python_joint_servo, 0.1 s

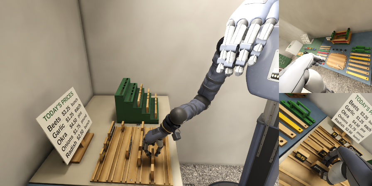R joints -3 19 -3 111 -12 -85 55, 454 -350 54, 0 0 -100, 67 -74 0, 15, tips 15 32 125, 24 62 126, 6 61 126, -10 40 66, -21 39 60. L joints 118 7 -81 87 81 -97 79, 504 -68 536, 0 0 -100, -100 0 0, 96, tips 15 12 123, 21 -106 124, 4 -106 125, -13 -107 122, -28 -104 102. Torso joints 803. Base. Camera 900 52 633, -62 -67 -41, -72 69 -3
right.servo_j([-0.055, 0.325, -0.061, 1.942, -0.206, -1.479, 0.962])
right.gripper.move(0.015)
right.move_thumb(0.015, 0.032, 0.125)
right.move_index(0.024, 0.062, 0.126)
right.move_middle(0.006, 0.061, 0.126)
right.move_ring(-0.010, 0.040, 0.066)
right.move_little(-0.021, 0.039, 0.060)
left.servo_j([2.062, 0.120, -1.413, 1.520, 1.410, -1.701, 1.377])
left.gripper.move(0.096)
left.move_thumb(0.015, 0.012, 0.123)
left.move_index(0.021, -0.106, 0.124)
left.move_middle(0.004, -0.106, 0.125)
left.move_ring(-0.013, -0.107, 0.122)
left.move_little(-0.028, -0.104, 0.102)
torso.move(0.803)
base.move(0.000, 0.000, 0.000)

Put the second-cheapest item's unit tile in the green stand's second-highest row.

right.servo_j([-0.062, 0.321, -0.063, 1.925, -0.214, -1.455, 0.971])
right.gripper.move(0.000)
right.move_thumb(0.015, 0.037, 0.125)
right.move_index(0.024, 0.056, 0.126)
right.move_middle(0.006, 0.054, 0.126)
right.move_ring(-0.010, 0.040, 0.065)
